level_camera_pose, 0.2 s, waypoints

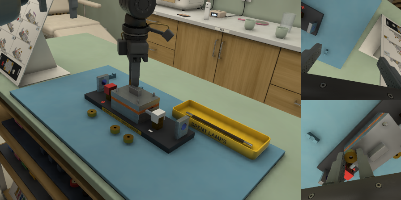R -25 308 680, 0 100 0, 22 0 -98, 23. L -259 161 809, 0 100 0, -87 0 49, 110. Camera 1258, 3 48 88, 100 -7 0
R494577420500600500522500402023 L435540452500600500413500549110

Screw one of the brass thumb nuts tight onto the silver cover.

R494577420500600500466500406013
